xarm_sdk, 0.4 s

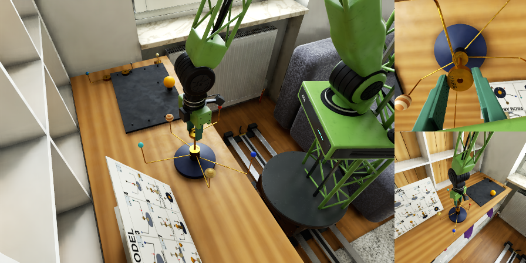R 646 186 157, 0 -1 -100, -53 85 0, 37. Base. Camera 653 728 786, -2 -66 -75, -100 2 1
arm.set_servo_cartesian([645.5, 185.6, 157.1, -179.8, -0.3, -147.9])
arm.set_gripper_position(305)
base.move(0.0, 0.0, 0.0)

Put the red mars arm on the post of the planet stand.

arm.set_servo_cartesian([645.2, 185.5, 148.5, -179.8, -0.2, -147.9])
arm.set_gripper_position(0)
base.move(0.1, -0.2, 0.0)
